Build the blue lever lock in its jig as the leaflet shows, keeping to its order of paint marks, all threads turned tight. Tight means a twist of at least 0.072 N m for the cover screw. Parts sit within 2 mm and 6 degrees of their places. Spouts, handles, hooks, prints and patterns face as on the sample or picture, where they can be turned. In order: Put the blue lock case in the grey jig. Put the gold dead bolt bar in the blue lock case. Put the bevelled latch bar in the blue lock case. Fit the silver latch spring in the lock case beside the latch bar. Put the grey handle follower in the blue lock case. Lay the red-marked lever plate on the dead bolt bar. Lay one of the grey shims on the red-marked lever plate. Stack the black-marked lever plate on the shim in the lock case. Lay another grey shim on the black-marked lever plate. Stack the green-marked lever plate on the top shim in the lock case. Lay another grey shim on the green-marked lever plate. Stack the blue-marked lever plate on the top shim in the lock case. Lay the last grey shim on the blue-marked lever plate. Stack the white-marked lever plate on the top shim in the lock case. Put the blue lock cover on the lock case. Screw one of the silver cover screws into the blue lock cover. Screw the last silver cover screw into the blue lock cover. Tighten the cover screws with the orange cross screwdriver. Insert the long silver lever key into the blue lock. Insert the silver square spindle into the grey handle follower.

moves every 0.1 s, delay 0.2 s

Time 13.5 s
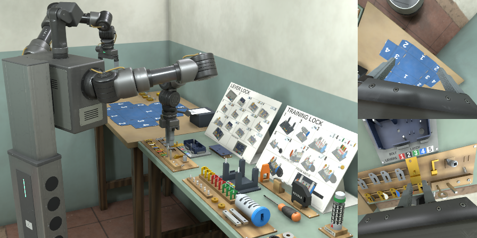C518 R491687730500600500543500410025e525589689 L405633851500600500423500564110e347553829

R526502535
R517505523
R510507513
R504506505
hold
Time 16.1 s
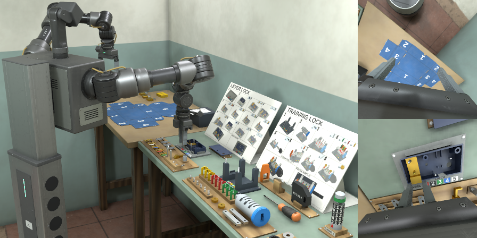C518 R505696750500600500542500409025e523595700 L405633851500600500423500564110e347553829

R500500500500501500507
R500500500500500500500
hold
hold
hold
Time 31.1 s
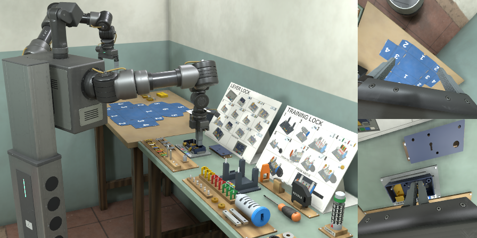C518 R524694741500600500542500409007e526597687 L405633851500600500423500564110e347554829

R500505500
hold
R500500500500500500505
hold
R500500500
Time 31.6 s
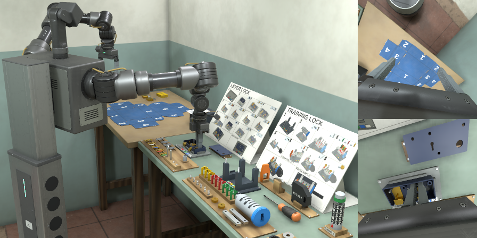C518 R524696741500600500542500409007e526599687 L405633851500600500423500564110e347554829

hold
hold
hold
R500489500e499489500
R499478498e499482496
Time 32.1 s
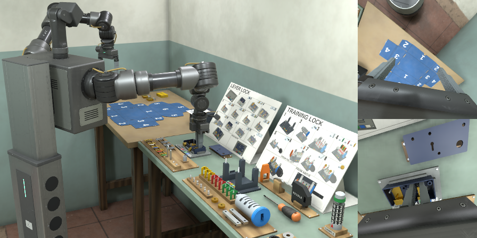C518 R524696741500600500542500409012e526599687 L405633851500600500423500564110e347554829

R494470490e500482487
R489472478500500500506e502484474
R483481466
R479491457
R477497454
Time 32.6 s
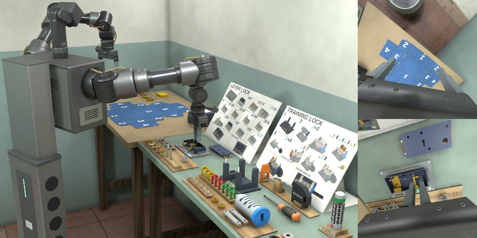C518 R521685736501600500542500409012e527592682 L405633852500600500423500564110e347553829

R476498455499499501500
R478500459
R482502466
R488505477
R493507488
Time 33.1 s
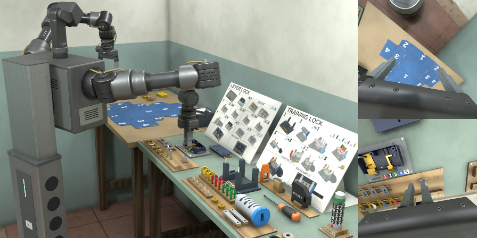C518 R510684713500600500543500410018e527592661 L405633851500600500423500564110e347553829

R497506495
R499503499500500500500
hold
hold
hold
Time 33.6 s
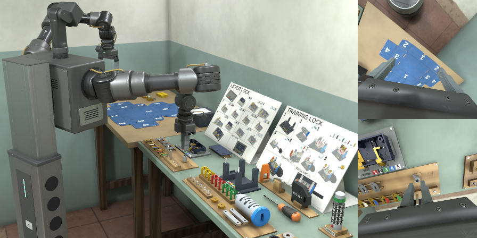C518 R507686708500600500543500410018e527595656 L405633851500600500423500564110e347553829

R500508500
R500517500e501507505
R500519500e502507503
R500514500e501506503
R499508500e501504501
Re500502502
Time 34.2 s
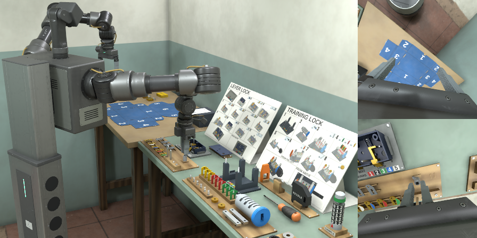C518 R507691708500600500543500410018e527597657 L405633851500600500423500564110e347553829

R500501500
hold
R500500500500501500488
hold
hold
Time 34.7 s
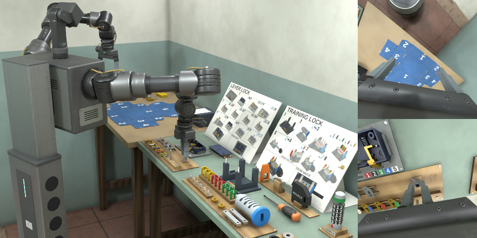C518 R507694708500600500543500410018e528598658 L405633851500600500423500564110e347554829

hold
R500498500
R500488499
R501478501
R507472513
R514474525
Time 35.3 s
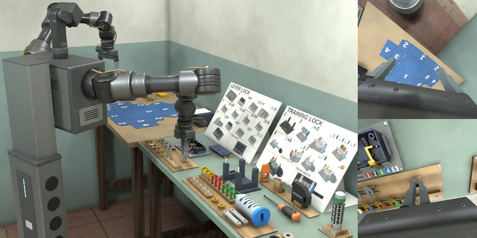C518 R507692708500600500542500409010e527597658 L405633851500600500423500564110e347554829

R521483538e501485530
R524494545e501490538
R523501543e500496539
R520504535e499499532
R513508523e499502522
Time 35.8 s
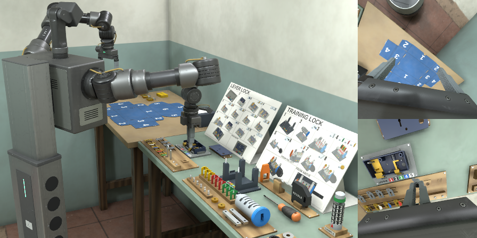C518 R515682722500600500542500409010e527590668 L405633851500600500423500564110e347553829

R506510511e500506512
R502508503
hold
hold
hold
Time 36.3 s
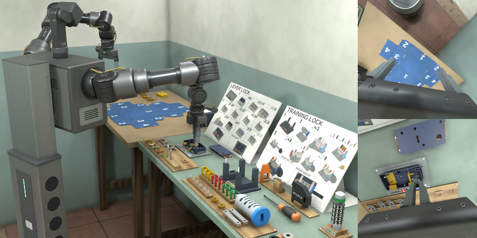C518 R521685733500600500542500409010e527592678 L405633851500600500423500564110e347553829

hold
R500502500499500499500
R500504500498499499500
R500505500497499499500
R500505500497499499500
R500506500496500498500
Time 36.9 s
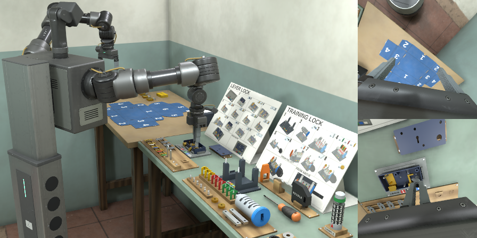C518 R521686733501600499543498410010e527592679 L405633851500600500423500564110e347553829

R499506500497500498500
R499505500498500499500
R500505500498500499500
R500505500
R500506500
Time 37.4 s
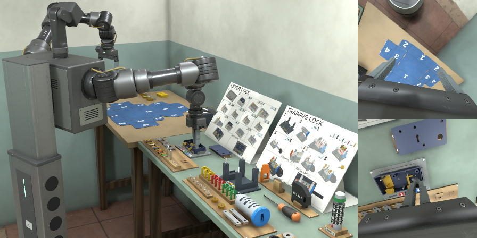C518 R521689733503600493543493410010e526593684 L405633851500600500423500564110e347553829

R500505500
R500505500
hold
hold
R499500501
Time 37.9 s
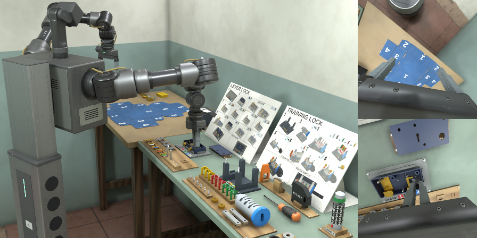C518 R521692733504600492543491410010e526595686 L405633851500600500423500564110e347553829

hold
R500501501502500501500
R500501500504500502500
R500501498506500503500
R500501498506500503500
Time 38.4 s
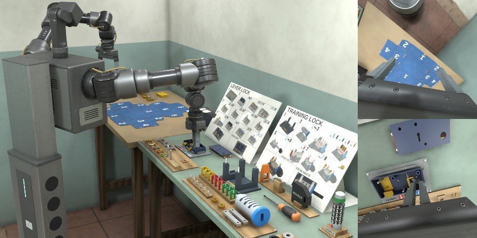C518 R521693734503600493543492410010e526595686 L405633851500600500423500564110e347553829

hold
hold
R500499500
hold
hold
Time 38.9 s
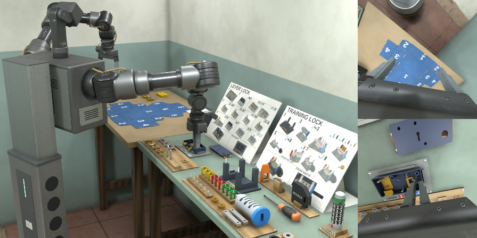C518 R521693733500600500543500410010e528596680 L405633851500600500423500564110e347553829

hold
R500500500501500500510
R500500500501500500507
R500500500500500500500
hold
